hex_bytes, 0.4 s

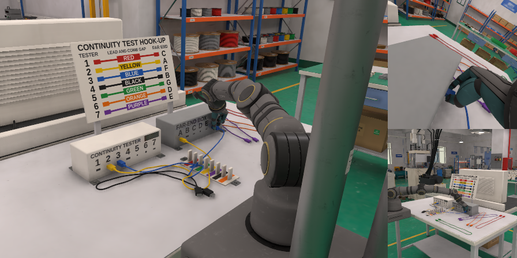R 103 487 1258, -22 96 19, 72 3 69, 3, tips 7 28 104, 13 49 105, 6 38 52. Base. Camera 525, 1 37 93, 100 -3 0

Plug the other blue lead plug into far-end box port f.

81F802810800800800FFF7D87F9808800800800800800800800800800
